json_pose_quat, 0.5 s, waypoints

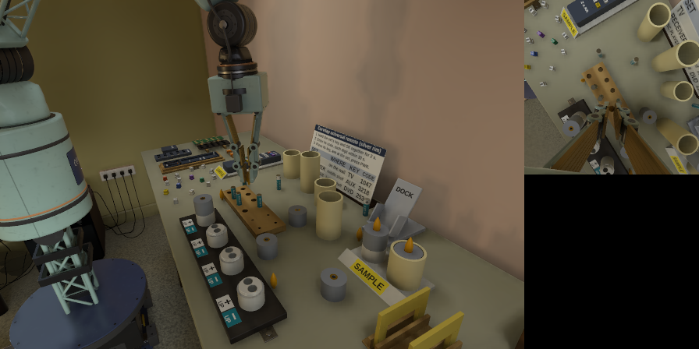R 577 -502 122, 1 -1 -100, 79 -62 1, 11. Base. Camera 324 -1138 430, 38 82 -42, 89 -44 -6
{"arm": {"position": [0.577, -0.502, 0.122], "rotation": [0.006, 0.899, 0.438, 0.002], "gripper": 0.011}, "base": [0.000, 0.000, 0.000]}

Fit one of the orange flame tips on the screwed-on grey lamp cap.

{"arm": {"position": [0.473, -0.501, 0.134], "rotation": [-0.002, 0.821, 0.571, -0.001], "gripper": 0.009}}
